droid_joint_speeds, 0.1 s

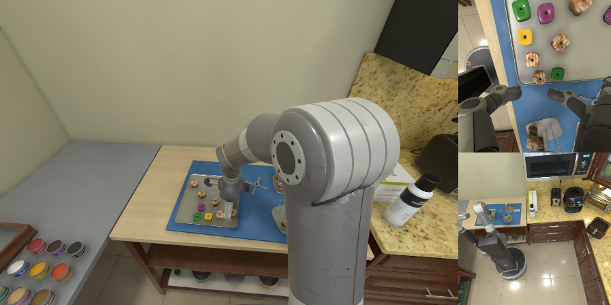R joints -16 15 1 120 -15 51 20, 494 126 95, 3 -1 -100, 97 -25 3, 45, tips 0 -35 158, 30 125 156, 0 33 160, -30 125 156. Torso joints 732. Base. Head -2 39. Camera 26 154 753, 78 -3 -63, -4 -100 0

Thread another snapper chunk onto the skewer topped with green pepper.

[-0.35, 0.33, 0.00, -0.16, -0.07, -0.16, 0.42, 0.70, 0.000, 0.000, 0.000, 0.000, 0.000, 0.000, 0.000, 0.000, 0.000, 0.000, 0.000, 0.000, 0.001, 0.000, 0.000, 0.00, 0.00, 0.00]
